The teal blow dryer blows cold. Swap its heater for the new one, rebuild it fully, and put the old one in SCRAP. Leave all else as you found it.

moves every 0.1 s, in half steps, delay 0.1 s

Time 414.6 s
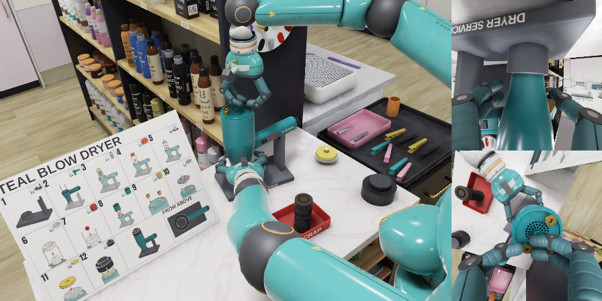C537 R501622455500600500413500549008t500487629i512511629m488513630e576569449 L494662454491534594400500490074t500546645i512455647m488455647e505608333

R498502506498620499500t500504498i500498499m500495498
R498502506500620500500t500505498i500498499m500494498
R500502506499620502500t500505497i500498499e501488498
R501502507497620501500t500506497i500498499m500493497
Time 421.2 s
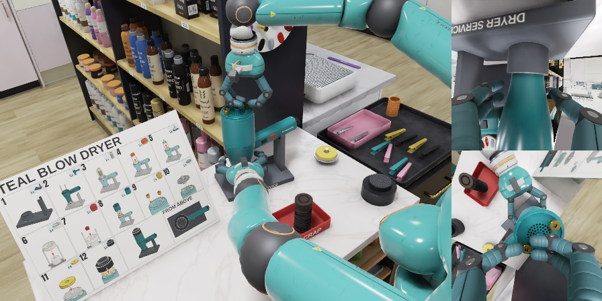C537 R502622455500600500408500540008t500486629i512512630m488512630e577569450 L494662454491534594400500490074t500546645i512455647m488455647e506608333

R496500505498620499500t500508495
R498500506497620501500t500509495i500496499m500491496e497490497
R498500506499620502500m500490496
R500502504499620502500t500509495
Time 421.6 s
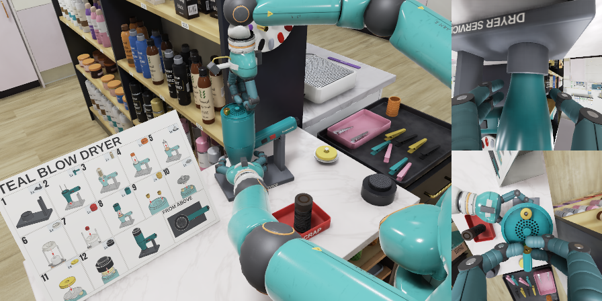C537 R501622456500600500472500596005t500487629i512506627m488513631e575568449 L494662454491534594400500490074t500546645i512455647m488455647e506608333

R500502504497620501500t500509495m500489495
R502502505498620499500t500508496m500490496
R502502505498620499500t500507496i500501501m500491496e501490498
R505502504497620501500t500505497i500502502m500492497
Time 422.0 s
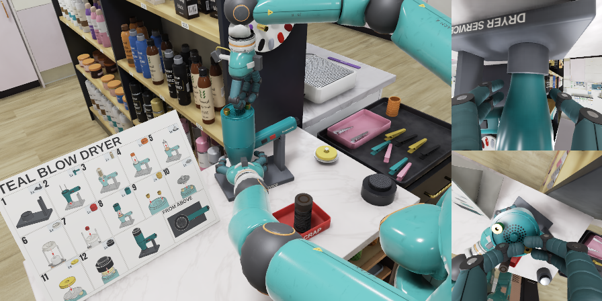C537 R501622457500600500557500582003t500488630i512504627m488513631e575567449 L494662454491534594400500490074t500546645i512455647m488455647e506608333

R506504502497620501500t500504497i500503502m500493497
R506504502498620499500t500503498
R506504500500620500500t500502498i500503501m500494498
R507504499500620500500t500503498i500501501
